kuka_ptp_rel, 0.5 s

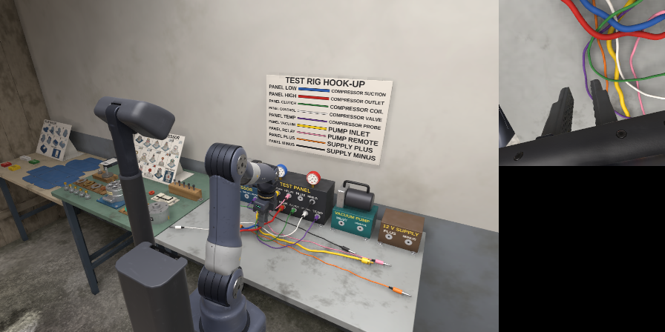R joints -6 16 98 6 65 -87, 427 60 935, 0 10 -100, 100 0 0, 24. Torso joints 410. Base. Camera -466 -441 1643, 77 49 -41, 52 -85 -3

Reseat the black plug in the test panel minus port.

PTP_REL {A1 14.10, A2 3.23, A3 -1.77, A4 -3.59, A5 -0.70, A6 -12.57}
